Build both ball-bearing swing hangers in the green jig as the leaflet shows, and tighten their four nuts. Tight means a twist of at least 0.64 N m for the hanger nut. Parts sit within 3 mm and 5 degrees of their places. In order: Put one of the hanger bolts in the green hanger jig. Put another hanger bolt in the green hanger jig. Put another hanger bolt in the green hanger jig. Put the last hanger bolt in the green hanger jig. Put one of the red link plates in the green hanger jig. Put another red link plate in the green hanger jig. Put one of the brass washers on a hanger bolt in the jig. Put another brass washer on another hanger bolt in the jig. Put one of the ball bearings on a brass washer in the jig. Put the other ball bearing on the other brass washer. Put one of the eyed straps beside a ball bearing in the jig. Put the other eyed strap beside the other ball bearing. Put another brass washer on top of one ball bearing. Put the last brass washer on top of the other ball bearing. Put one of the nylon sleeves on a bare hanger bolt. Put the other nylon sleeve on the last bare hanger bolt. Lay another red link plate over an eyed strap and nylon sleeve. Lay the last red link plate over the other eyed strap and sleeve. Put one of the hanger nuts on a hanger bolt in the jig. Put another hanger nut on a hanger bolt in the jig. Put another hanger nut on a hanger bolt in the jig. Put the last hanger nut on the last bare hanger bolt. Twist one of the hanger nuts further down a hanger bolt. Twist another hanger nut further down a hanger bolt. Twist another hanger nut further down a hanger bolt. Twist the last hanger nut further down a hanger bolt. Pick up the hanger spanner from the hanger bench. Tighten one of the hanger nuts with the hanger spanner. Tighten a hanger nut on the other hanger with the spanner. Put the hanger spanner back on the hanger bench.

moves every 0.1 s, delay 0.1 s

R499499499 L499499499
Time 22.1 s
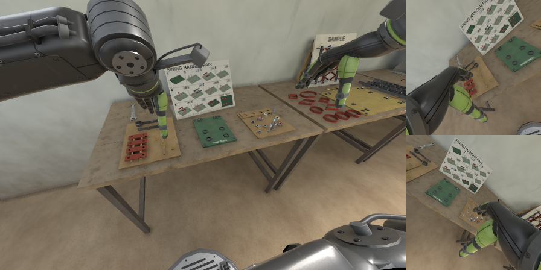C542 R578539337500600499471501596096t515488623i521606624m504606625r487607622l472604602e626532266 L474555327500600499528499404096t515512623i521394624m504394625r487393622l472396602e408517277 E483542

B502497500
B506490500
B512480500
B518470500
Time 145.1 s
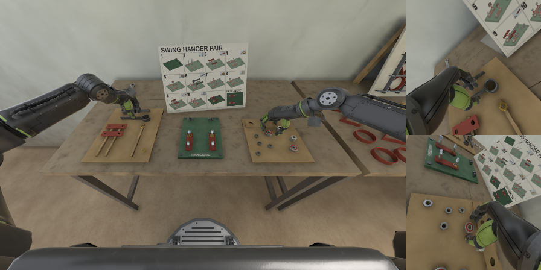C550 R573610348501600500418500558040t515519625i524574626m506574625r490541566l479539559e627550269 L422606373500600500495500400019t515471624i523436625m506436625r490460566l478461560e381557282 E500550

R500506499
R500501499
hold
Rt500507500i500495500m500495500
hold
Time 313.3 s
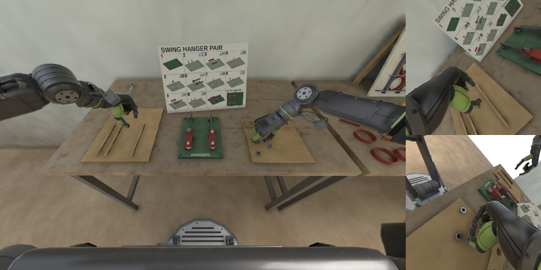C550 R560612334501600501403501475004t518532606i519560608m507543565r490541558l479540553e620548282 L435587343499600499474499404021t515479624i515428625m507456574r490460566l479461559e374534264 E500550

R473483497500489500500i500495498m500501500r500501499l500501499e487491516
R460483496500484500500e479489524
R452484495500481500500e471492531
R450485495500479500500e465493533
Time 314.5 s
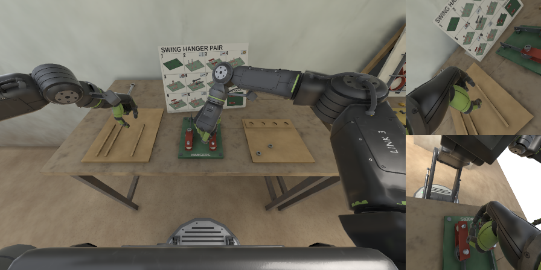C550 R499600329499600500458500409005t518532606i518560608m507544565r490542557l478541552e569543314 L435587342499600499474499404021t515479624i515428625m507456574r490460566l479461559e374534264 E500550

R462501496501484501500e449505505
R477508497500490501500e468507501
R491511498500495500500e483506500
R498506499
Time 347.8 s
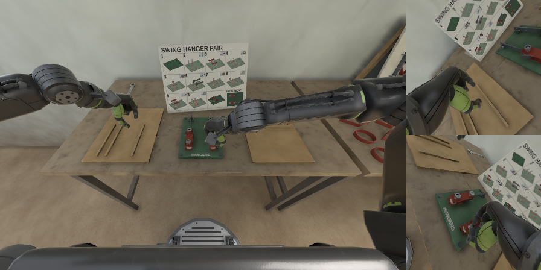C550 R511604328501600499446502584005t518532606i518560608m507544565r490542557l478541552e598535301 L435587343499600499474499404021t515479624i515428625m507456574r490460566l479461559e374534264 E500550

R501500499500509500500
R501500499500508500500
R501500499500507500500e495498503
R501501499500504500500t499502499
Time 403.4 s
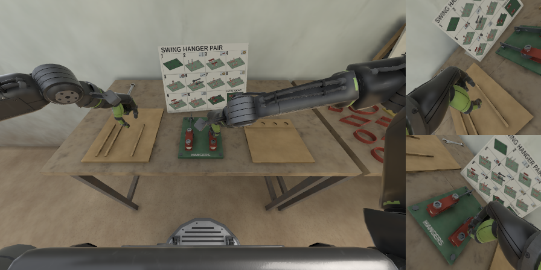C550 R511600337500600501457499590000t515537623i518548625m506544567r490542560l478540554e593526301 L435587343499600499474499404021t515479624i515428625m507456574r490460566l479461559e374534264 E500550

R503484502499482500500e511493490
R503484502499481499500
R503485502499482499500
R502487501499485500500
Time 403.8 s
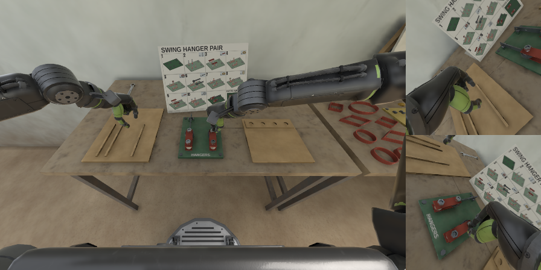C550 R512594338501600500437501577000t515537623i518548625m506544568r490541560l478540554e598523297 L435587343499600499474499404021t515479624i515428625m507456574r490460566l479461559e374534264 E500550

R501490500499490500500
R501495500500495500500
R501498499500498500500i500502500
R501499499i500502500
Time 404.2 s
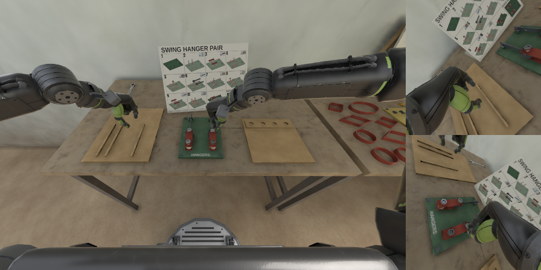C550 R512592339501600499429501571000t515537623i518548625m506544568r490541560l478540554e599523296 L435587343499600499474499404021t515479624i515428625m507456574r490460566l479461559e374534264 E500550

Ri500502500
Ri500503500
Rt499497500i500510502m500499504
Rt499480503i500530504m499500520r500500501l501500501
Rt499464502i501549501m498524548r500500502l501500502
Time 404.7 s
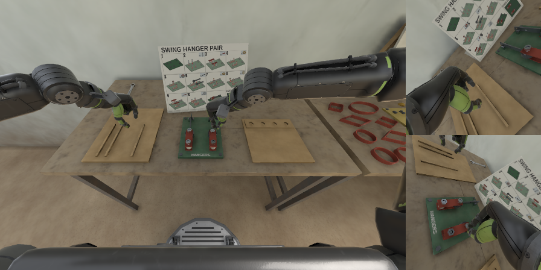C550 R512592339501600499429501571001t514533624i518555627m506542574r490541560l478540555e599523296 L435587343499600499474499404021t515479624i515428625m507456574r490460566l479461559e374534264 E500550

Rt501457499i505548498m500548551r500498503l500500502
Rt501464496i506532496m501560536r500498504
Rt501480496m502543512l500500502
Ri502511497m501521501r500500502
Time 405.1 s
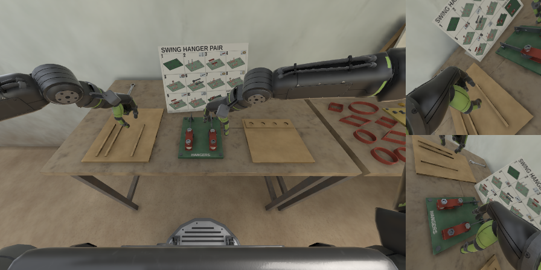C550 R512592339501600499429501571096t515488623i523600626m506598626r490539565l478540557e599523296 L435587343499600499474499404021t515479624i515428625m507456574r490460566l479461559e374534264 E500550

Rm500508499r500501501l500500502
Ri500505498r500501501
hold
Rt500501501l501499501
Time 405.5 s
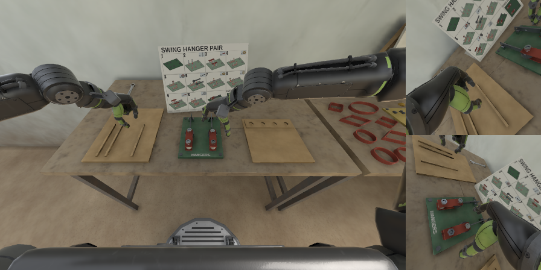C550 R512592339501600499429501571096t515486622i524603625m506606625r490540566l478540559e599523296 L435587343499600499474499404021t515479624i515428625m507456574r490460566l479461559e374534264 E500550

Rt500503501i501500500m500499500
R501499499500496500500t500519502i500490500m500488500
R501499500500491500500t500518502
R501500500500484500500t500515501i500491499m500488500
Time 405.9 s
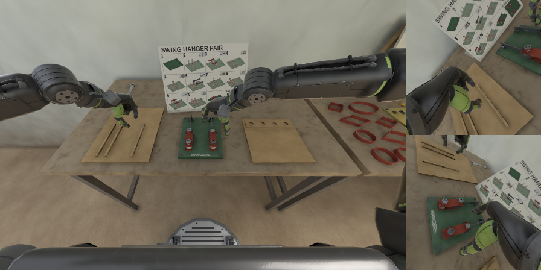C550 R512592339501600499425502566080t515501625i524594626m506597625r490540566l479539559e600524296 L435587343499600499474499404021t515479624i515428625m507456574r490460566l479461559e374534264 E500550

R501500500500477500500t500511500i500491499m500488500
R501501501500472501500t500512500i500489500m500488500
R500500502500468501500t500513500i500487500m500488500
R501501502499465500500t500511500i500488500m500488500
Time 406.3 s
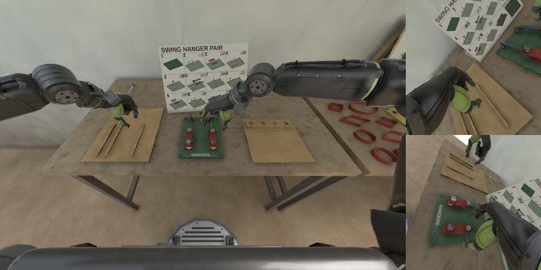C550 R512592340501600500405501532053t515514625i524582625m506583625r490540566l479539559e601532298 L435587343499600499474499404021t515479624i515428625m507456574r490460566l479461559e374534264 E500550

R501501501499464500500t500509500i500488500m500488500e489522513
R500501501500464500500t500509500i500488500m500488500
R500500501500465501500t500499500i500499500m500499500
R500501501500465501500t501512497i499494499m500494498r500500499l500500499
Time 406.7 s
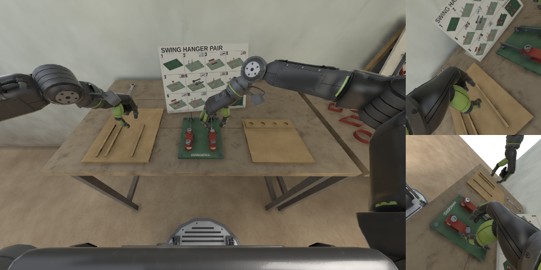C550 R512593340500600499402500479030t515524625i524569625m506570625r490540566l479539559e595542304 L435587342499600499474499404021t515479624i515428625m507456574r490460566l479461559e374534264 E500550

R500501502500464500500t500504500i500497500m500495500r499500500l500500501e469508516
R500501502500464500500t501514497i499492499m500492498r500500499l500500499
R500500502500465500500t502525491i499486496m500487496r500500497l500500498
R500501502499465500500t500504499i500497499m500498499r501500500l501500500
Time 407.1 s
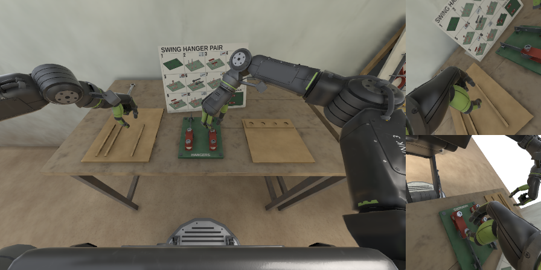C550 R512593342499600498432498427001t516543620i522559623m506560622r490540564l479539558e581545311 L435587342499600499474499404021t515479624i515428625m507456574r490460566l479461559e374534264 E500550

R501501502499465500500t499491503i501504501m500503502r500500501l500500501e459501511
R501501502500465501500
R500501502500465501500
R500501501500466500500
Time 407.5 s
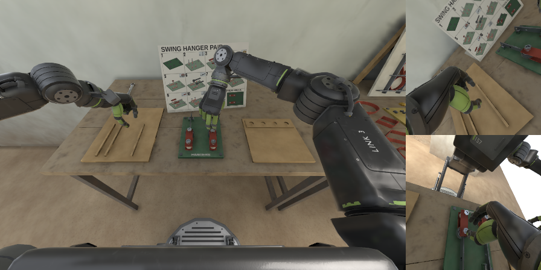C550 R511593343498600497472497404021t515530624i524565625m506565625r490540566l479539559e565546314 L435587342499600500474499404021t515479624i515428625m507456574r490460566l479461559e374533264 E500550

R500502501500467500500e463490502
R500501501500471500500t500499500e467480499
R500499501500477500500e473479496
R501504500500485500500
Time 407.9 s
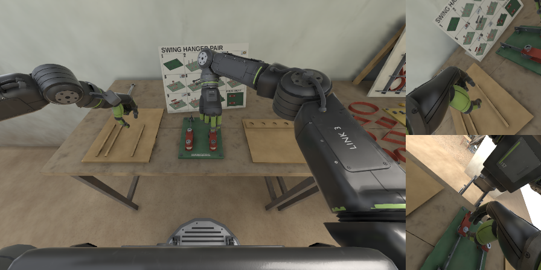C550 R511595344499600496518496402022t515528625i524566625m506566625r490540566l478539559e552540314 L435587342499600499474499404021t515479624i515428625m507456574r490460566l479461559e374534264 E500550

R501510500500491500500
R501511500
hold
R501500499
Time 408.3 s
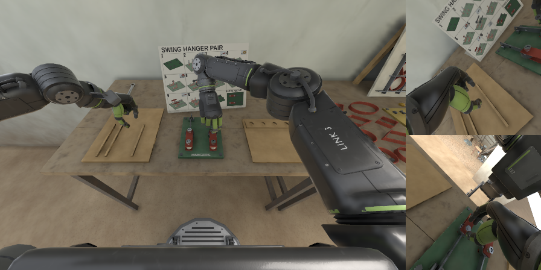C550 R511599344499600495523495403022t515528625i524566625m506566625r490540566l478539559e549542314 L435587342499600499474499404021t515479624i515428625m507456574r490460566l479461559e374534264 E500550

hold
hold
R501501499
R501505499
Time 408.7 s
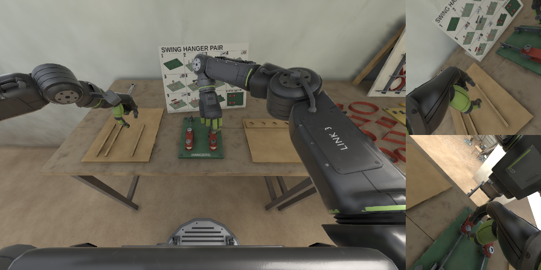C550 R511599344499600495523496403022t515528625i524566625m506566625r490540566l478539559e549542314 L435587342499600499474499404021t515479624i515428625m507456574r490460566l479461559e374534264 E500550

R501508499
R501509499t500502500m500499500
R501506499t500506500i500496500m500495500e499510501
hold
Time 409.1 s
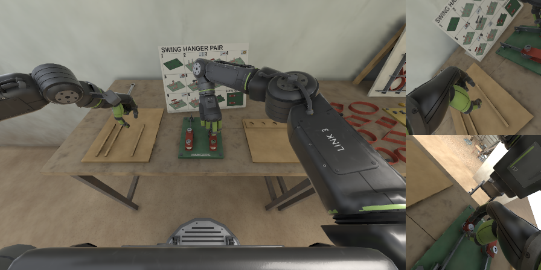C550 R511603344499600495522495403017t515531625i524564625m506563625r490540566l478539559e549545314 L435587342499600499474499404021t515479624i515428625m507456574r490460566l479461559e374533264 E500550

Rm500495500
Rt500501500i500498500m500499500
Rt500504499m500498499r500500499
Rr500500497l501500498
R501499499500512501500t500505499i500499500m500496499
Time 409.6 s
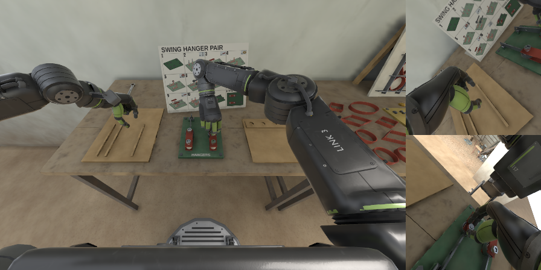C550 R511603344499600495522496403013t515534624i524561625m506562626r490540565l479539559e549545315 L435587342499600499474499404021t515479624i515428625m507456574r490460566l479461559e374534264 E500550

R502499498501531501500r500500497l501500497
R503499498500543500500r500501498e538499500
R502499498500547500500t501505498m500496498r500501498l500501498
R501499497500548500500t501506498i499499499m500495498r500501498l500501498e551497493
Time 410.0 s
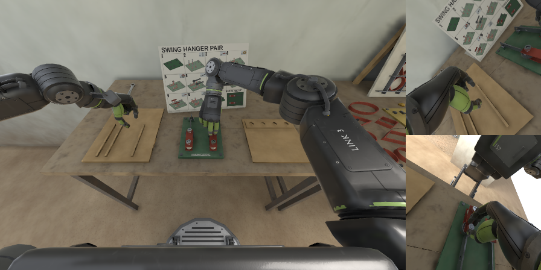C550 R511603344498600497458497409012t515534624i524561625m506562626r490541562l479540556e564545314 L435587342499600499474499404021t515479624i515428625m507456574r490460566l479461559e374534264 E500550

R502499497500548501500t502507498i499498499r500500497
R502498497500547501500t501508498r500500497l500500498e550492486
R501498497500548501500m499495498l500501498
R500499497500548501500m499494498r500501498l500501498e541484481
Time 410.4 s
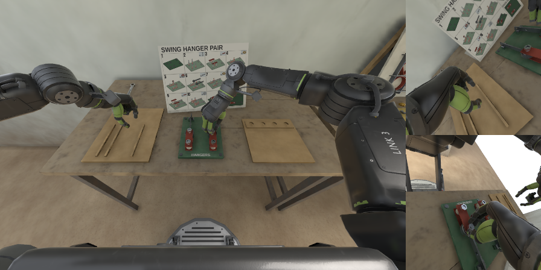C550 R511603343497600499409497460011t515535624i523560625m506562626r490541559l479541553e586542308 L435587342499600499474499404021t515479624i515428625m507456574r490460566l479461559e374534264 E500550

R500499497500548501500r500501498l500501498
R500499497501545501500e522471482
R500499498501541501500
R500499498500536501500r499501499l500501499e494454488
